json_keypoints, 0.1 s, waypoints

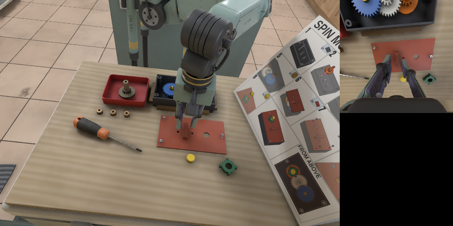R 689 164 77, 0 0 -100, 2 100 0, 25. Base. Camera 1032 135 516, -63 -3 -78, -14 99 7
{"arm": {"points": [689.6, 164.6, 197.2, 688.6, 142.1, 77.2, 689.7, 186.7, 77.1]}, "base": [0.0, 0.0, 0.000]}

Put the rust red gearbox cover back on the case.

{"arm": {"points": [693.1, 165.1, 191.2, 694.2, 142.7, 71.2, 692.0, 187.2, 71.1]}, "base": [0.4, -0.6, 0.000]}
